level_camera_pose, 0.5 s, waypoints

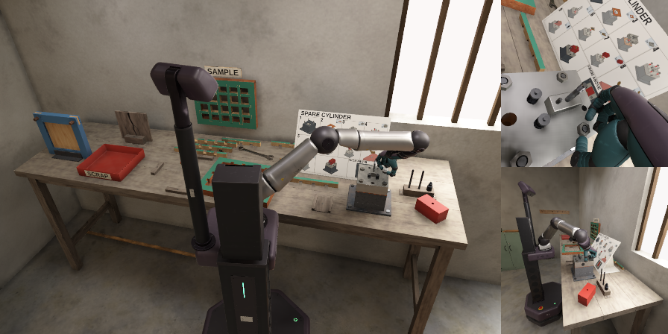R 512 922 1254, 0 100 0, -39 0 92, 13, tips 17 27 107, 17 67 107, 6 43 74, -10 40 66, -21 39 59. Base. Camera 1055, -3 57 82, 100 5 0
R628730563500600500461500592013t500500500i500500500m500500500r500500500l500500500 B500500500

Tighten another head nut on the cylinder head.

R628730563500600500460500592006t501505500i500493500
